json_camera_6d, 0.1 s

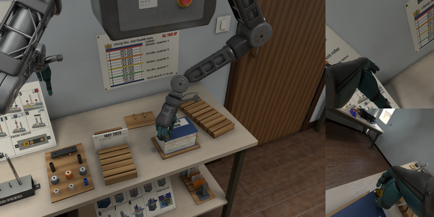R 19 111 1167, -1 77 63, -55 52 -65, 30, tips 14 24 124, 24 70 126, 6 69 125, -10 41 60. L -463 -95 1136, 0 79 61, 39 56 -73, 96, tips 15 12 123, 21 -106 124, 4 -106 125, -13 -107 122. Base. Camera 915, 0 -79 -61
{"right": {"position": [0.019, 0.111, 1.167], "rotation": [0.836, 0.356, -0.417, -0.548, 0.525, -0.651], "gripper": 0.030, "thumb": [0.014, 0.024, 0.124], "index": [0.024, 0.070, 0.126], "middle": [0.006, 0.069, 0.125], "ring": [-0.010, 0.041, 0.060]}, "left": {"position": [-0.463, -0.095, 1.136], "rotation": [0.920, -0.239, 0.310, 0.391, 0.564, -0.727], "gripper": 0.096, "thumb": [0.015, 0.012, 0.123], "index": [0.021, -0.106, 0.124], "middle": [0.004, -0.106, 0.125], "ring": [-0.013, -0.107, 0.122]}, "base": [0.000, 0.000, 0.000]}

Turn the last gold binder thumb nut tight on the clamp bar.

{"right": {"position": [0.017, 0.111, 1.167], "rotation": [0.997, 0.071, -0.041, -0.077, 0.617, -0.783], "gripper": 0.030, "thumb": [0.015, 0.025, 0.124], "index": [0.024, 0.069, 0.126], "middle": [0.006, 0.069, 0.125], "ring": [-0.010, 0.040, 0.065]}, "left": {"position": [-0.463, -0.095, 1.135], "rotation": [0.920, -0.240, 0.309, 0.391, 0.564, -0.728], "gripper": 0.096, "thumb": [0.015, 0.012, 0.123], "index": [0.021, -0.106, 0.124], "middle": [0.004, -0.106, 0.125], "ring": [-0.013, -0.107, 0.122]}, "base": [0.000, 0.000, 0.000]}
